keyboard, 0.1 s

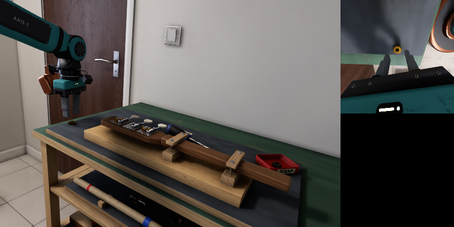R -327 273 762, 0 100 0, -28 0 -96, 40. Camera 335, 3 30 95, 99 -11 0

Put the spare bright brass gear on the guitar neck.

> f4
